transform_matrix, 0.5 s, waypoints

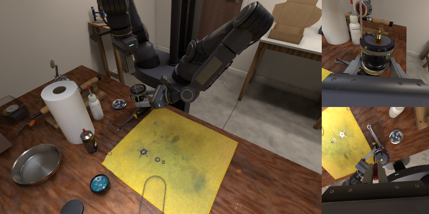R 448 93 241, -3 10 -99, -36 -93 -8, 11. L 412 99 71, 30 -89 -34, -95 -32 0, 69. Base. Camera 863 514 594, -60 -41 -69, -56 83 0
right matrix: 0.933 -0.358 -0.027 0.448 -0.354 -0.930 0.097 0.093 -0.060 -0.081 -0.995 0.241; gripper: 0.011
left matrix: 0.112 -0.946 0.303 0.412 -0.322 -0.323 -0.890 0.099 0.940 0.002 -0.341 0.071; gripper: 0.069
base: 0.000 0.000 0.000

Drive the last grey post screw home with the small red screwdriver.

right matrix: 0.053 -0.998 -0.034 0.445 -0.994 -0.056 0.094 0.090 -0.096 0.029 -0.995 0.238; gripper: 0.000
left matrix: 0.104 -0.947 0.304 0.413 -0.315 -0.321 -0.893 0.099 0.943 -0.003 -0.331 0.073; gripper: 0.059
